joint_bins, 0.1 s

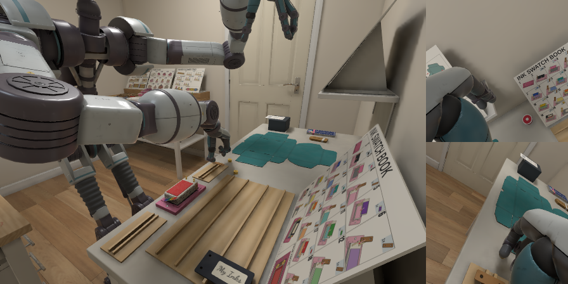R joints 94 20 -99 109 62 -45 11, 498 214 38, -1 0 -100, 9 100 0, 33, tips 24 21 138, 24 95 140, 8 54 93. L joints 102 53 -46 118 68 -105 51, 660 240 496, 0 0 -100, -100 0 0, 119, tips 22 14 152, 30 -130 154, 6 -130 154. Torso joints 483. Base. Camera 906 -455 412, -51 78 -36, 84 54 -2

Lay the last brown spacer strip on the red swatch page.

127 128 128 128 128 129 127 57 128 129 128 128 127 128 128 128 128 128 128 128 128 128 128 128 255 128 128 128 128 128 128 128 128 128 128 128 128 128
